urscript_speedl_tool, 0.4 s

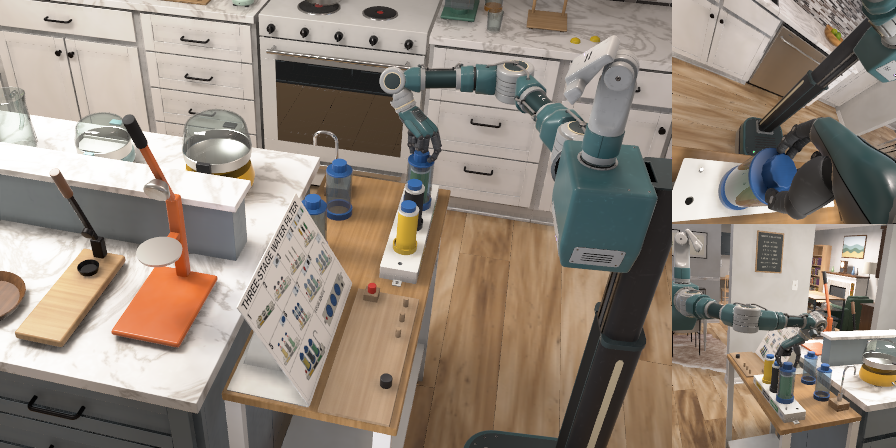R 259 1111 1806, 0 100 -1, 78 -1 -62, 46, tips 15 16 124, 24 77 126, 6 77 126, -10 40 66, -22 39 59. Base. Camera 2185, 1 60 80, 100 -2 0

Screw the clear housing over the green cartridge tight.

speedl(in_tool([-0.001, -0.002, 0.002, 0.00, -0.01, 0.02]), a=5)
rq_move(163)
set_thumb([0.000, 0.012, 0.000])
set_index([0.000, -0.013, 0.000])
set_middle([0.000, -0.017, 0.002])
set_ring([0.000, 0.000, 0.000])
set_little([0.000, 0.000, 0.000])
set_base([0.000, 0.000, 0.000])
